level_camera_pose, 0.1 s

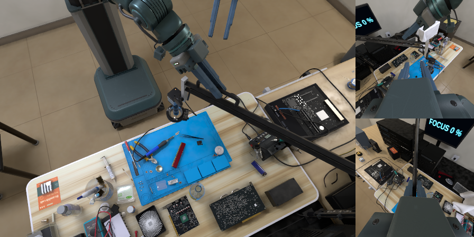R 92 450 277, 63 66 -40, -53 0 -85, 10. L 101 432 445, -20 59 -78, -97 0 25, 29. Camera 981, -2 91 41, 100 2 0
R523613319563566460447500415010 L525608361480559422403500525029

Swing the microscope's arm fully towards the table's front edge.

R523613320563567460446500416038
